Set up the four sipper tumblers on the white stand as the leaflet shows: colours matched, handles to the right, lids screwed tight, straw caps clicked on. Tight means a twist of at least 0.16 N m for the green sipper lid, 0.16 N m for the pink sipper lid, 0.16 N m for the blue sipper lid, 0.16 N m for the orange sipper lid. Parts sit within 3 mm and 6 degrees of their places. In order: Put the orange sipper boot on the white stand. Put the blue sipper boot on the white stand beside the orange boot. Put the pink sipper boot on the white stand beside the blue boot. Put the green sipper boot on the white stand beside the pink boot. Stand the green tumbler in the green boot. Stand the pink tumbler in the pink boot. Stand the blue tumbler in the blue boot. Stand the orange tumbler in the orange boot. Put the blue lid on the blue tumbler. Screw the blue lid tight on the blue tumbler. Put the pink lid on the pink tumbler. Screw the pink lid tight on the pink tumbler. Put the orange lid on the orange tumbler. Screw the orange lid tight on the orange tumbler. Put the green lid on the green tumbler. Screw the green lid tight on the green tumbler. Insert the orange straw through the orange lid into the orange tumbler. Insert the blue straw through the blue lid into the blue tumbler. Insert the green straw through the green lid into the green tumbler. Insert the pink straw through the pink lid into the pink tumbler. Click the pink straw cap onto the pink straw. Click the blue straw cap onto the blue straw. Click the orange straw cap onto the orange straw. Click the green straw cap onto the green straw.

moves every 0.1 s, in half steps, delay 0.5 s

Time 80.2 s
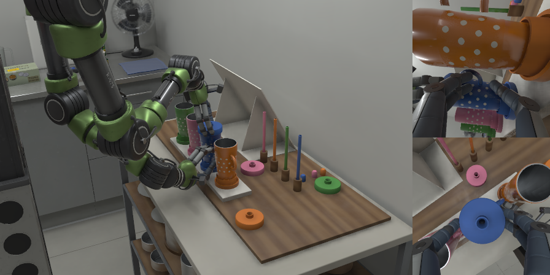C525 R495650593527596495484499401074t500455645i512546647m488546646e445615501 L497671577571486569510599510030t500524646i512477647m488477647e389620572

R499498493503364500500t500496500m500502500
R502496496504360502500
R503496497504358502500
R503496497503356503500
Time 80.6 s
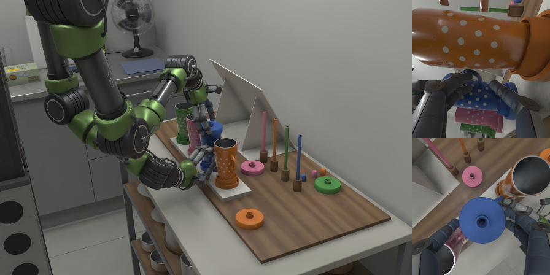C525 R495650593527596495481500402080t500452645i512549647m488549647e444615501 L497671578571486569510599509029t500524646i512478647m488477647e389620572

R502496499501364502500t500505500i500496500m500496500
R500496497501402502500t500506500i500495500m500495500
R499498498500446503500t500506500i500495500m500495500
Rt500506500i500495500m500495500
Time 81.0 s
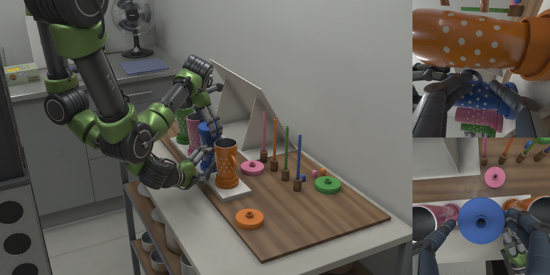C525 R495650592524596513551499414090t500446645i512553647m488553647e448615497 L497671577571486569510599510030t500524646i512477647m488477647e389620572

Rt500506500i500495500m500495500
Rt500506500i500495500m500499500
R499498498500508500500t500502500i500499500
R497500500500546500500t500507500i500496500m500495500
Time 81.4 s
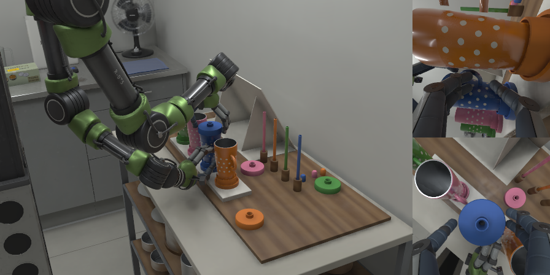C525 R496650592508596527596499472084t500449645i512550647m488550647e457611504 L497671578571486569510599509030t500524646i512477647m488477647e389620572

R496500501500588500500t500512500i500491500m500490500
R493500501500622500500t500515499i500489500m500487500
R493500501500636500500i500489500 Li500501500
R493500501502642499500i500488499
